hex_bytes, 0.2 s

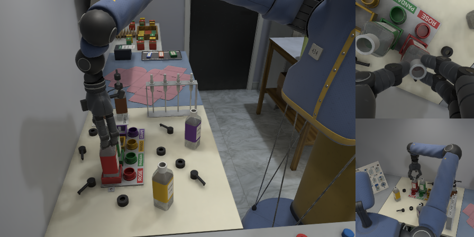R -230 537 686, 3 100 -6, 53 -7 -85, 13, tips 0 -17 175, 15 19 176, -15 18 177. Base. Camera 710, 0 55 83, 100 0 0

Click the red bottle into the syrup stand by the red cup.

7FD7FF81D800800800FFF800800800800800800800800800800800800
